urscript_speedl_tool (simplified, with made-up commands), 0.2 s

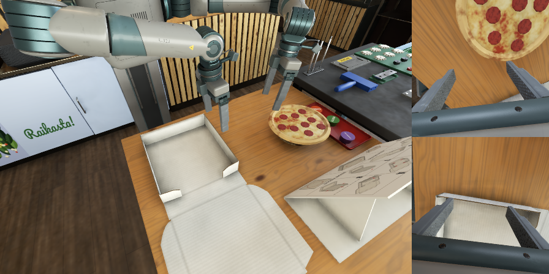R 10 456 532, 7 100 4, 44 1 -90, 109. L 221 454 626, -16 98 -9, 11 -7 -99, 105. Base. Camera 571, -4 72 69, 100 6 0

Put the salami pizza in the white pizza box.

right: speedl(in_tool([0.143, 0.098, 0.007, 0.01, 0.07, -0.05]), a=5)
right: rq_move(25)
left: speedl(in_tool([0.163, 0.030, -0.030, 0.04, 0.14, -0.72]), a=5)
left: rq_move(24)
set_base([0.000, 0.000, 0.00])
